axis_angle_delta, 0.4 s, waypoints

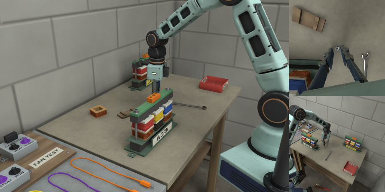R 510 99 39, 1 0 -100, 67 -74 0, 24. Base. Camera -319 717 530, 76 -51 -40, -56 -83 0

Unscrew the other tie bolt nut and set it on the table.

position: -3.0 3.1 10.3; rotation: 0.01 0.00 -1.00 25.6
base: 0.0 0.0 0.0
